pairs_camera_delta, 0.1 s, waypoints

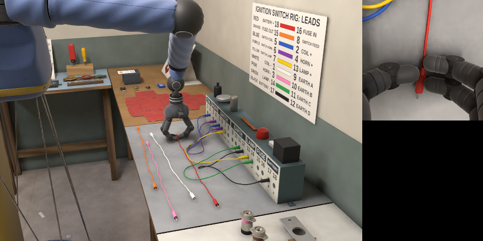R -17 84 1757, 3 93 37, -97 10 -20, 5, tips 0 -16 159, 15 10 161, -15 13 161. Base. Camera 737, -2 -93 -37

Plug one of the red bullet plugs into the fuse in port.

position x=+1 y=+0 z=+0 rotation rx=-0.2 ry=-0.2 rz=-0.1 grip=-3 thumb thumb_x=+0 thumb_y=+2 thumb_z=-2 index index_x=+0 index_y=-5 index_z=-2 middle middle_x=+0 middle_y=-1 middle_z=-1 | base forward=+0 left=+0 turn_left=+0.0
